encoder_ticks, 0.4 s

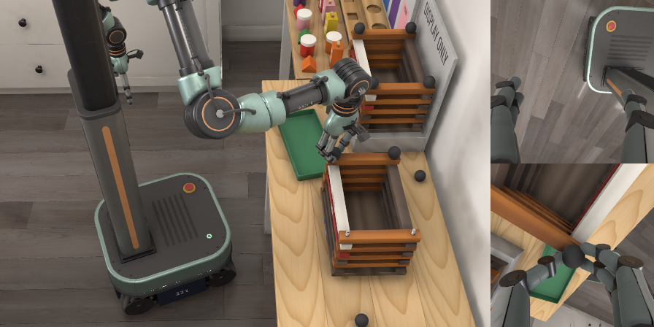R joints -6 44 99 44 -90 169, 390 -447 979, 0 0 -100, -95 -30 0, 19, tips 0 -18 144, 12 18 146, -12 16 146. L joints -41 8 68 13 -27 84, 0 300 677, 0 0 -100, 0 -100 0, 126, tips 0 75 145, 12 -74 147, -12 -74 147. Torso joints 916. Base. Camera -159 -1225 2044, 24 59 -77, 93 -36 1
1975,2553,3176,2551,1021,3968,19,0,-18,144,12,18,146,-12,16,146,1581,2135,2818,2192,1740,3001,126,0,75,145,12,-74,147,-12,-74,147,916,0,0,2048

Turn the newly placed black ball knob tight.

1976,2553,3174,2551,1021,3981,23,0,-21,145,12,21,146,-12,19,146,1581,2135,2819,2192,1740,3001,126,0,75,145,12,-74,147,-12,-74,147,916,0,0,2048
